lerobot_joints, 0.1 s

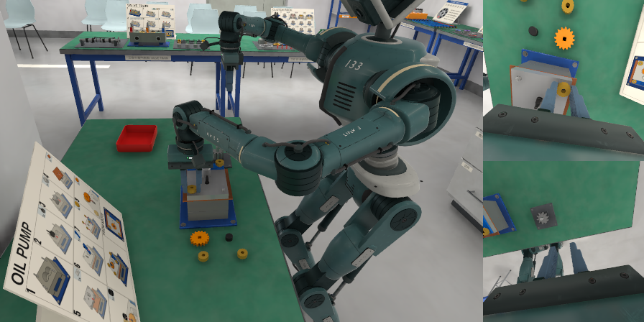R joints 100 64 -85 116 -79 101 -127, 392 -277 260, 0 0 -100, 0 -100 0, 26. L joints 76 24 -78 78 76 -93 141, 532 110 114, 0 0 -100, 100 -2 0, 24. Torso joints 385. Base. Camera 526 830 638, -15 -84 -52, -99 14 4
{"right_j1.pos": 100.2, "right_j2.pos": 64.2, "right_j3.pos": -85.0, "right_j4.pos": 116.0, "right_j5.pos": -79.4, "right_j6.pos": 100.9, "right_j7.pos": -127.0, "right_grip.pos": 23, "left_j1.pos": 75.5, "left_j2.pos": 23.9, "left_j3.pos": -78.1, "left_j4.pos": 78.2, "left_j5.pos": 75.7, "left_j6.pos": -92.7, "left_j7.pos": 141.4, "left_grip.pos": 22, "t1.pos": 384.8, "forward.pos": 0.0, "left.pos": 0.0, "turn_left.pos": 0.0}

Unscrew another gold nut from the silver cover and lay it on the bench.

{"right_j1.pos": 100.2, "right_j2.pos": 64.2, "right_j3.pos": -85.0, "right_j4.pos": 116.0, "right_j5.pos": -79.5, "right_j6.pos": 100.9, "right_j7.pos": -126.9, "right_grip.pos": 23, "left_j1.pos": 75.5, "left_j2.pos": 24.1, "left_j3.pos": -78.0, "left_j4.pos": 78.2, "left_j5.pos": 75.6, "left_j6.pos": -92.6, "left_j7.pos": 141.3, "left_grip.pos": 0, "t1.pos": 384.8, "forward.pos": -0.1, "left.pos": -0.1, "turn_left.pos": 0.0}
